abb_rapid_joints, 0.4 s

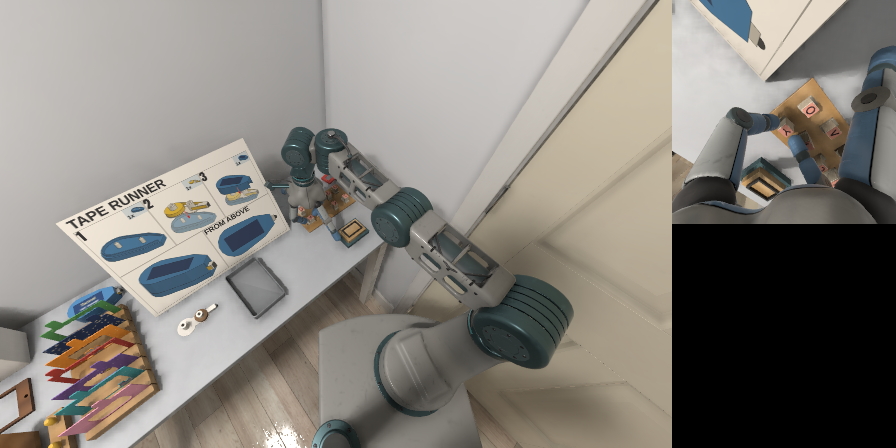R joints 71 -111 76 14 -36 90 124, 494 221 43, 0 0 -100, 66 -75 0, 23, tips 0 -21 157, 124 0 138, 0 21 158, -124 0 138. Torso joints 529. Base. Camera 12 160 690, 57 -3 -82, -4 -100 0
MoveAbsJ [71.2,-111.4,76.4,13.6,-35.8,90.3,124.4], vmax, fine, tool0;
g_MoveTo 23.3;
Set_thumb [0.0,-21.1,157.3];
Set_index [124.2,0.0,137.9];
Set_middle [0.0,21.2,157.6];
Set_ring [-124.2,0.0,138.0];
Set_torso [529.2];
Set_base [0.0,0.0,0.0];

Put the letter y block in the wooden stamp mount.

MoveAbsJ [71.6,-111.6,77.3,12.8,-35.8,90.0,124.4], vmax, fine, tool0;
g_MoveTo 23.5;
Set_thumb [0.0,-21.3,157.4];
Set_index [124.3,0.0,138.2];
Set_middle [0.0,21.3,157.7];
Set_ring [-124.3,0.0,138.2];
Set_base [0.1,0.0,0.0];
